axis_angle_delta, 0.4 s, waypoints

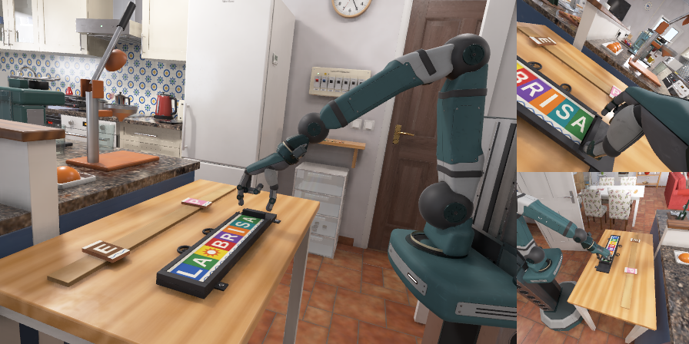R 519 -20 52, 5 15 -99, 95 -30 0, 39, tips 15 10 124, 15 84 126, 6 43 74. Camera 512 761 308, 1 -98 -22, -99 -3 10

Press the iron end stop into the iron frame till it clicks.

position: 0.0 0.0 -0.5; gripper: 1.6; thumb: 0.0 1.6 0.0; index: 0.0 -1.6 0.0; middle: 0.0 0.0 0.0
